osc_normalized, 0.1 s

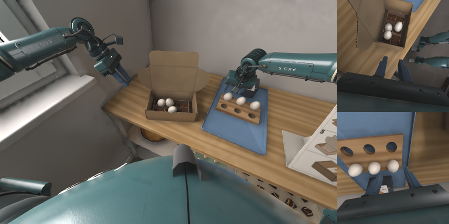R 621 -267 945, 33 -9 -94, 26 97 0, 58. L 523 231 1038, 2 -47 -88, -100 -4 0, 30. Base. Head 6 50. Camera 106 8 1356, 64 7 -77, 10 -99 0

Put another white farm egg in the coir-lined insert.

[0.040, -0.008, -0.096, 0.000, 0.000, 0.000, -0.06, 0.000, 0.000, 0.000, 0.000, 0.000, 0.000, 0.46, 0.000, 0.000, 0.000, 0.000, 0.000]
